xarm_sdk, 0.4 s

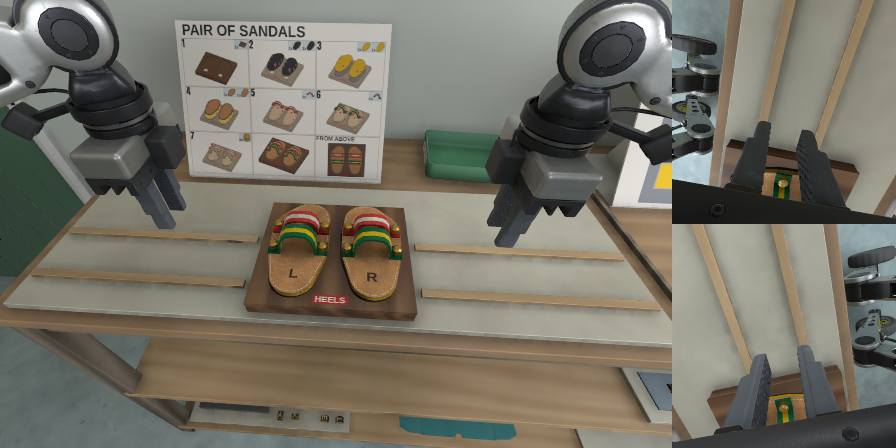R 395 -188 144, -1 0 -100, -100 2 1, 24. L 400 234 147, 0 0 -100, 100 0 0, 24. Base. Head 3 46. Camera 120 4 424, 69 4 -72, 5 -100 0
right.set_servo_cartesian([394.9, -188.0, 143.9, 179.6, 0.0, -91.3])
right.set_gripper_position(187)
left.set_servo_cartesian([400.3, 234.5, 146.8, 180.0, 0.1, 89.9])
left.set_gripper_position(185)
base.move(0.0, 0.0, 0.0)
head.move(3.0, 46.0)

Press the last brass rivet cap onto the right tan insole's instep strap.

finish()
